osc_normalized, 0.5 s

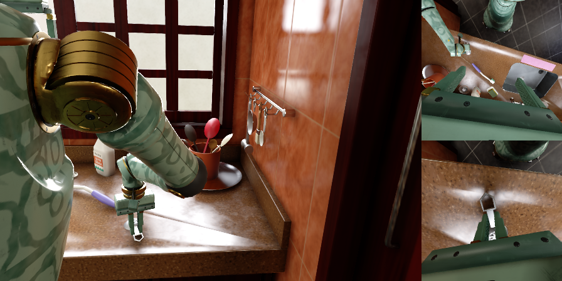R 452 -241 919, 0 0 -100, -28 96 0, 13. L 411 -20 1451, 0 0 -100, 0 100 0, 110. Camera -392 -324 1495, 93 -15 -32, -15 -99 3

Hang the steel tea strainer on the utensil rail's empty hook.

[0.045, -0.263, 0.494, -0.249, 0.091, 0.199, 0.99, 0.000, 0.000, 0.000, 0.000, 0.000, 0.000, -1.00]
